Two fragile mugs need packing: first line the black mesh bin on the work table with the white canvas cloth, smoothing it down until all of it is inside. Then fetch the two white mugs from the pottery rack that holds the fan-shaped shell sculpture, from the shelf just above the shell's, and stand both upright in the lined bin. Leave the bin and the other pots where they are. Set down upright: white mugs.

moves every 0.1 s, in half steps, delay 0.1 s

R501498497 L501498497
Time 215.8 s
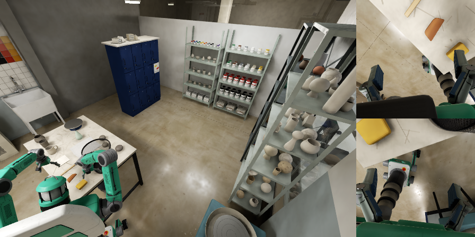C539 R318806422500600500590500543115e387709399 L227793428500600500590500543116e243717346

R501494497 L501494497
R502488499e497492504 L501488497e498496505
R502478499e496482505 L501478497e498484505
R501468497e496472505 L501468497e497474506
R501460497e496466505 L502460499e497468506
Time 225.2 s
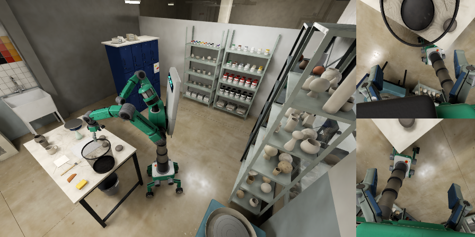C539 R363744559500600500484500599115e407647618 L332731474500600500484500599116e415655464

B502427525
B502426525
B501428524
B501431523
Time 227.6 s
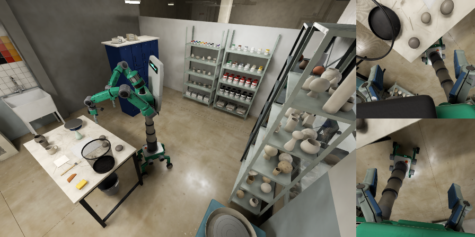C539 R310744620500600500459500591115e338647690 L302731529500600500459500591116e386655543

B559464520
B560463521
B562462521
B562462521
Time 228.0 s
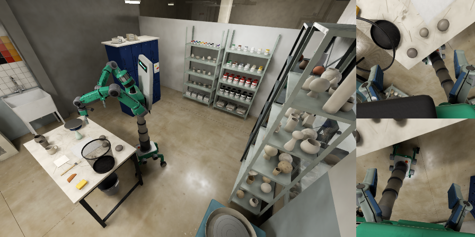C539 R282744616500600500454500589115e307647688 L279731525500600500453500589116e363655544

B560462520
B557463520
B555465519
B551468518
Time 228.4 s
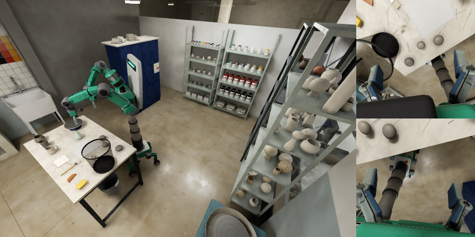C539 R253744613500600500448500586115e273647685 L256731522500600500448500586116e339655546

B546471516
B540475514
B535478512
B529482510
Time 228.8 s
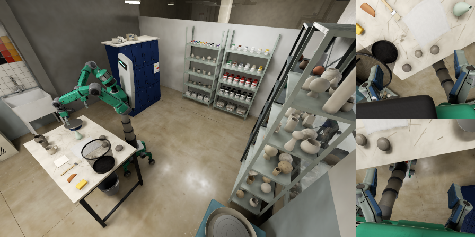C539 R231744609501600500445500583115e248647682 L238731518501600500444500583116e320655545

B521487507
B513492505
B506496502
hold
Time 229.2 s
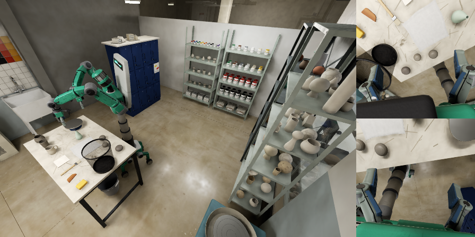C539 R222744607501600500443500582115e236647679 L231731516501600500443500582116e311655545

hold
hold
hold
hold
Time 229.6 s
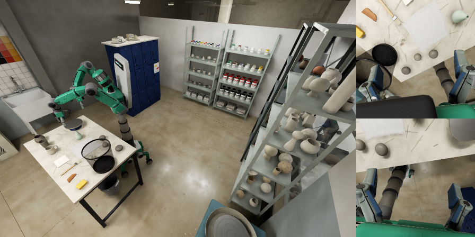C539 R223744606500600500443500582115e235647679 L232731516500600500443500582116e310655545

hold
hold
hold
hold
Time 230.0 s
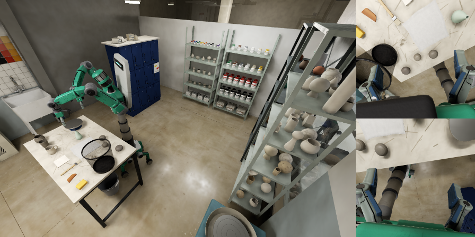C539 R223744607500600500443500582115e235647679 L232731516500600500443500582116e310655545

hold
R501528470500512500460 L506540490500512500460
R503558439500522500460 L508584477500522500460
R503574418500526500460 L509608467500528500460
R504574416500528500500 L509606463500528500500
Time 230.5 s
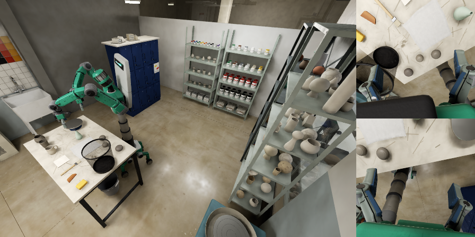C539 R223750601500600500450500586115e235649670 L233739514500600500450500586116e308658542

R506574421498528501460 L510602469501528502460
R508574427498528501464 L511600475499528503460
R505578435498530501500e498558410 L512600480498528501466
R503584443498528501500e496564415 L509602483498528501500
